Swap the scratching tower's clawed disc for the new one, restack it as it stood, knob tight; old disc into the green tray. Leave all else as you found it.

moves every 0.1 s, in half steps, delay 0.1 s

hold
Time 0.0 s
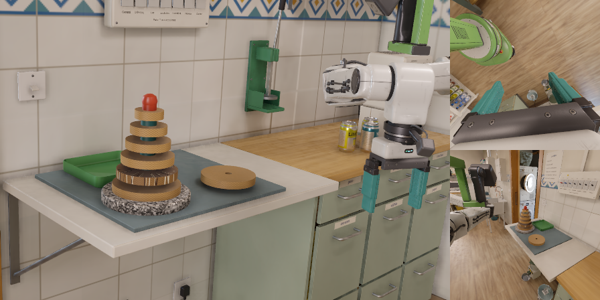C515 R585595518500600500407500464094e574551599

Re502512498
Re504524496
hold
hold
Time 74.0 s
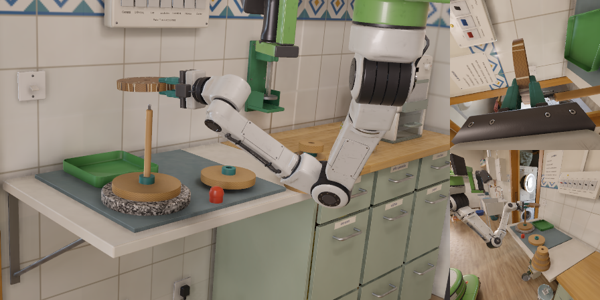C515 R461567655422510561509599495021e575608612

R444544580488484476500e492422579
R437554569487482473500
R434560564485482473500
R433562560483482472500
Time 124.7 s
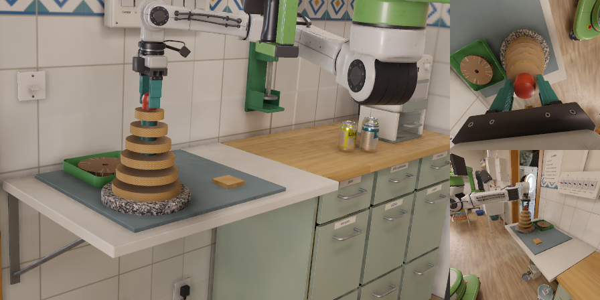C515 R456578639500600499567500426049e542526635

R501500498499388502500
R500498500501388502500e499504502
R500498500502390501500
R500498500502390501500
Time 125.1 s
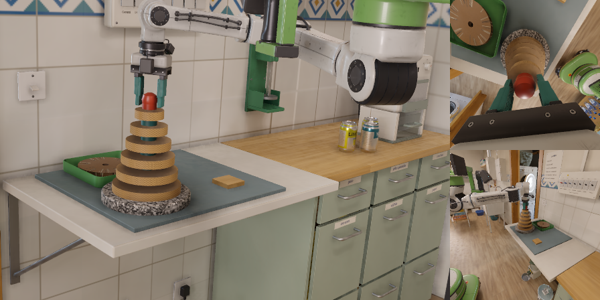C515 R456578639499600499599501488049e542528636

R502500499500388500500e502504501
R502500501500388500500
R500498500500388500500
R498500499499388502482e502504501
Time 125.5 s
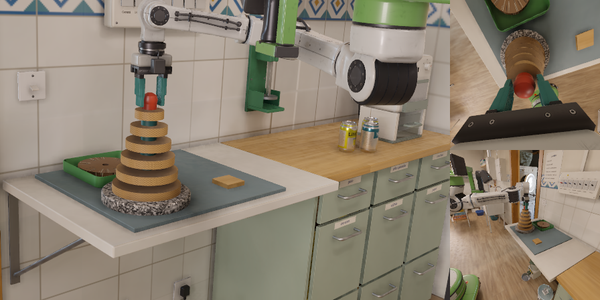C515 R456578639500600499570501571049e542530636

R500500500499390502500
R502498501502396501500
R500500500502434501500
R500500500500482500500
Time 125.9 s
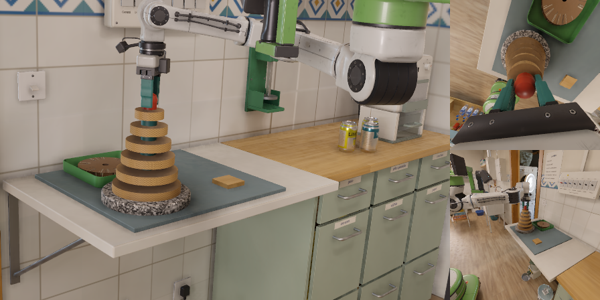C515 R456578639500600499510501600040e542531636

R500500500500540500500e498492499
R500500500500586500500
R500500500500608500500e500492500
R500500500498612499500
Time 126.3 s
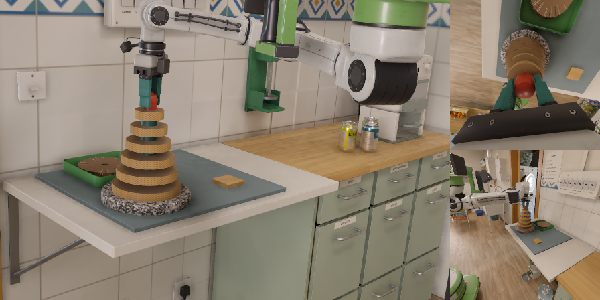C515 R456578639500600500556501583040e542530636

R500500500498612499500e498494499
R500500500498612499500
R500500500498612499500e500494500
R500500500498612499500
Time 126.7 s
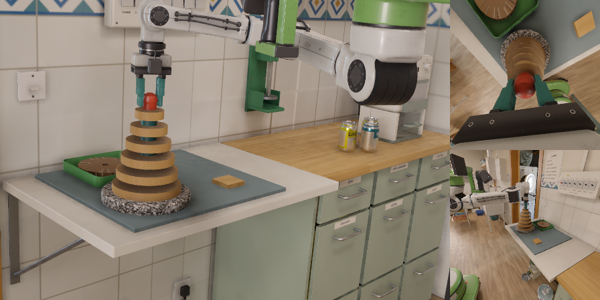C515 R456579639500600499599501516040e542529636

R502500501500612500500e502490501
R502500501501610498500
R502500501499610498500e501490498
R502500501498612499500
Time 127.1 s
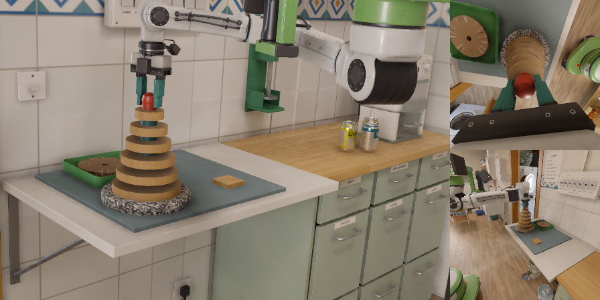C515 R456579639499600500586501449040e542527636

R502500501499612498500e499490498
R502500501499612498500
R502500499499612498500e499488498
R502500499496612499500
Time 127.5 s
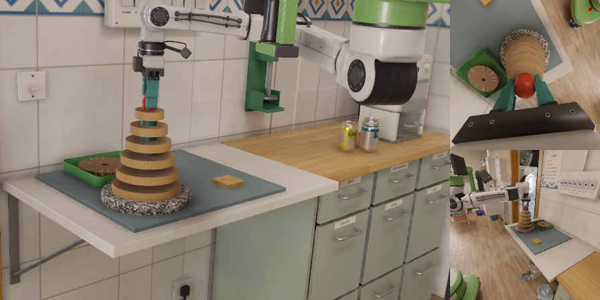C515 R456579639499600500511501401040e543525635

R502500499496612499500e501488498
R502500499496612499500
R502500499496612499500e499488498
R502500499496612499500
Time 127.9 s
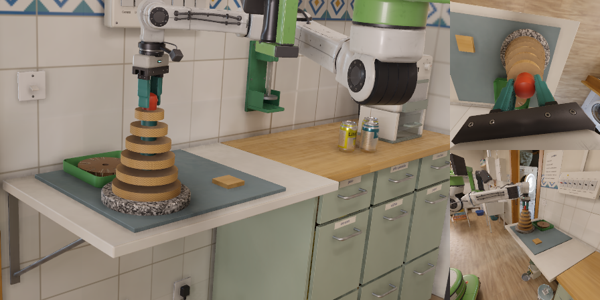C515 R456579639500600501444500417040e542523635

R502500499496612501500e502486499
R502500499498610501500
R501500498498610501500
R501500498498612501500e502486499
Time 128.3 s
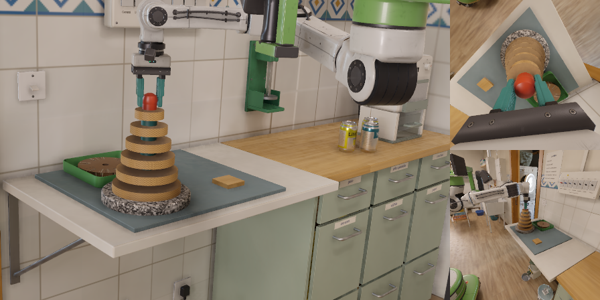C515 R456579639500600500400500494040e542520634

R501500498498612501500
R501500498500612500510e503484497
R501500498500612500509e499482496
R501500498500604500500
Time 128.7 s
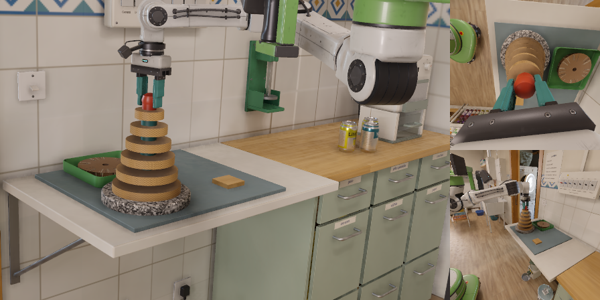C515 R456579639500600500427500568040e542516633

R501500498500566500500
R500500500500526500500
hold
hold
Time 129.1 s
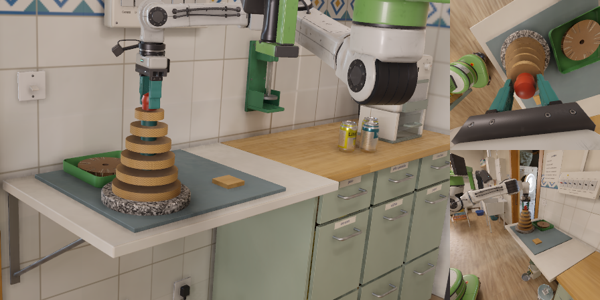C515 R456579639500600500450500587049e542515633

hold
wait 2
R501498498500454500500e502502501
R501498498499410502500
R502500501499390502500e502518507
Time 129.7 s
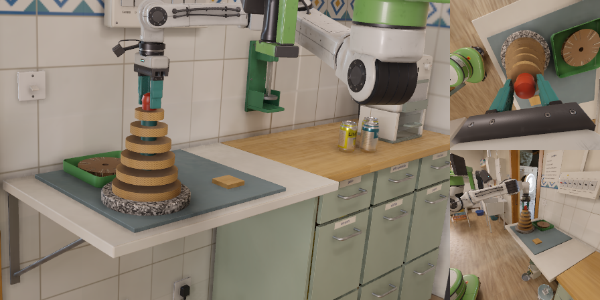C515 R456579639500600499433500574049e542516633

R502500501500388500500
R500498500502388501500e499510502
R500500500502388501500
R500500500500388500500
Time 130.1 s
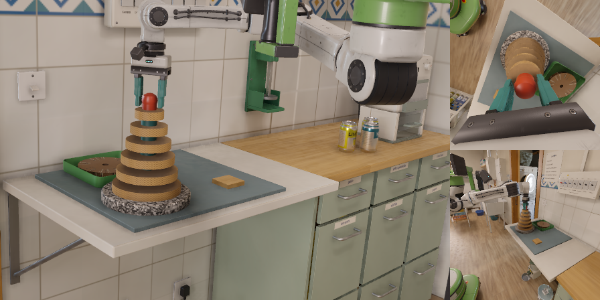C515 R456579639500600500400500502049e543519634

R500500500500388500500e501514502
R501500498500390500500
R501498498500390500500e502508501
R500500500500388500500
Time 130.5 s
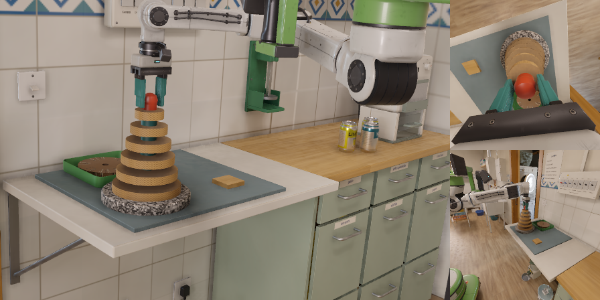C515 R456579639500600499429499429049e543522635

R500498500501388502500e503508503
R500500500499388502500
R500500500500388500500
R500500500502388501500e496510501
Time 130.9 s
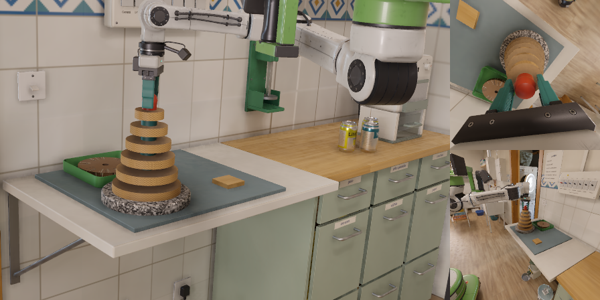C515 R456579639500600499513499401049e542526635

R501498498502388501500
R502498499500390500500e502506501
R500500500500390500500
R500498500501388502500e499508502
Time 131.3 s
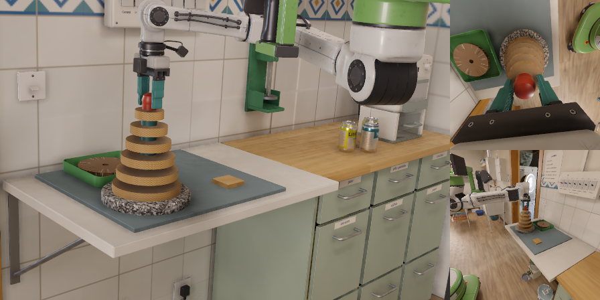C515 R456579639500600499581500441049e542527635

R500500500501388502500
R500500500500388500500e498504499
R500500500500388500500
R501498498500388500500e498504499
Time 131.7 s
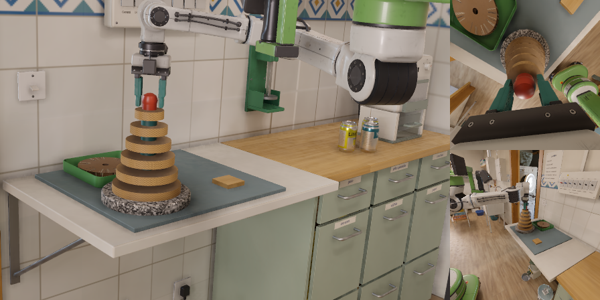C515 R456579639500600499598500519049e542529636

R502500499500390500500
R500498500501390502500e498502501
R500500500501388502482
R500500500499388502500e502504501
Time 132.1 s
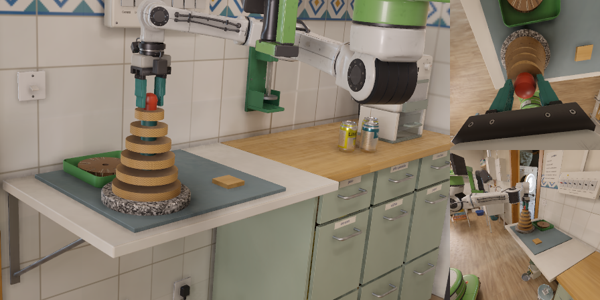C515 R456579639499600500554501584049e542530636

R500500500500396500500
R500498500500434500500
R501500498500482500500
R500500500500540500500e500496500
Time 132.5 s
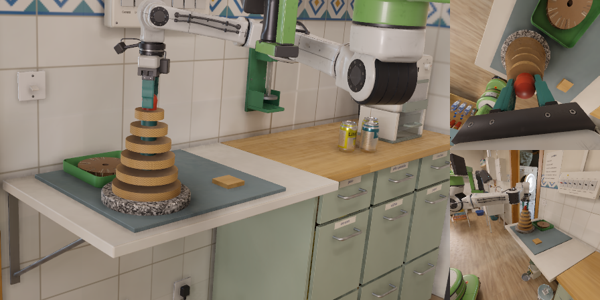C515 R456579639500600499509501600040e542531636

R500500500500586500500
R500500500500608500500e500490500
R500500500500612500500
R502500501498612499500
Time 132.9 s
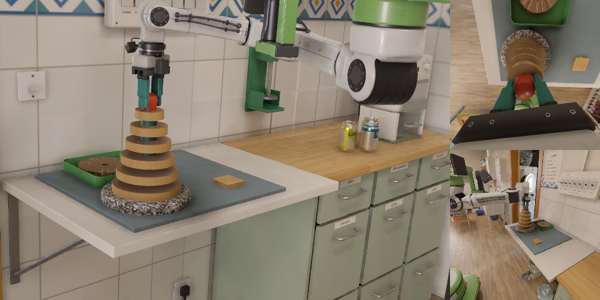C515 R456579639499600500571501570040e542530636

R502500501499612498500e502494499
R500500500499612498500
R500500500500610500500e500490500
R500500500501610498500
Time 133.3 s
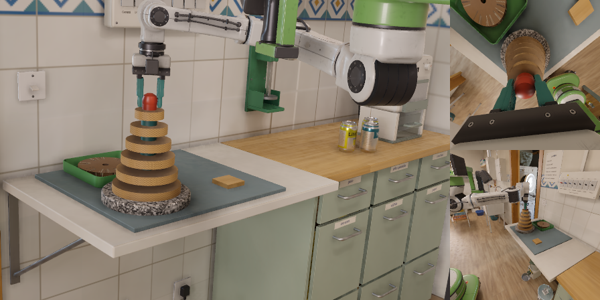C515 R456579639499600499600501497040e542529636

R502500501499612498500e502490499
R502500501499612498500
R502500501499612498500
R502500501499612498500e501488498
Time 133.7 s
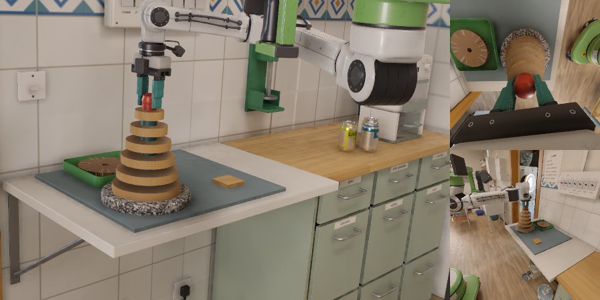C515 R456579639499600500567501426040e543527636

R502500499499612498500
R502500499497612497500
R502500499497612497500e497490497
R502500499496612499500
